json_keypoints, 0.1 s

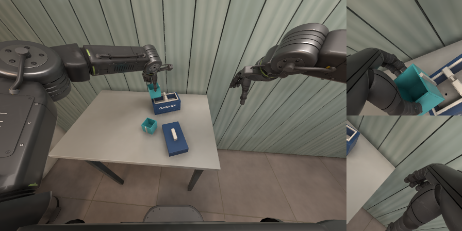R 482 -240 264, 0 0 -100, 100 0 0, 81, tips 13 -10 103, 18 89 104, 3 90 105, -11 90 102, -24 88 86. L 661 99 177, -1 0 -100, -94 -33 1, 52, tips 13 -7 104, 20 -72 106, 5 -72 105, -9 -35 47, -18 -35 43. Base. Camera 133 -2 525, 67 0 -74, -1 -100 0
{"right": {"points": [481.9, -240.4, 383.6, 431.4, -240.4, 263.7, 532.0, -240.4, 263.5], "thumb": [12.5, -10.4, 103.3], "index": [17.8, 89.0, 104.3], "middle": [3.3, 89.6, 105.3], "ring": [-10.5, 89.9, 102.2], "little": [-23.7, 87.8, 85.8]}, "left": {"points": [661.9, 98.8, 296.5, 626.7, 86.8, 176.8, 695.1, 110.7, 176.3], "thumb": [12.5, -7.2, 104.4], "index": [19.5, -72.3, 105.7], "middle": [5.2, -72.1, 105.5], "ring": [-8.8, -35.3, 47.2], "little": [-18.2, -34.6, 43.0]}, "base": [0.0, 0.0, 0.000]}

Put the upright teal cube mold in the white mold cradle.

{"left": {"points": [670.5, 77.3, 287.7, 642.4, 69.0, 167.8, 698.3, 83.7, 167.6], "thumb": [13.7, -27.1, 102.3], "index": [18.8, -62.9, 105.4], "middle": [5.1, -61.6, 104.1], "ring": [-9.0, -35.5, 47.0], "little": [-17.9, -34.6, 43.0]}, "base": [0.1, -0.1, 0.000]}
